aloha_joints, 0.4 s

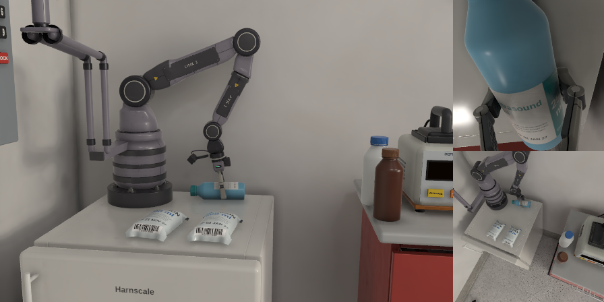R joints -9 62 145 0 -36 0, 259 39 25, 16 2 -99, -15 99 0, 54. Camera 484 -1396 406, -15 97 -17, 99 15 0
[-0.149, 1.074, 2.538, 0.001, -0.636, -0.002, 0.59]

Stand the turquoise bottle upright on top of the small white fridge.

[-0.149, 0.923, 2.392, 0.006, -0.123, -0.008, 0.48]
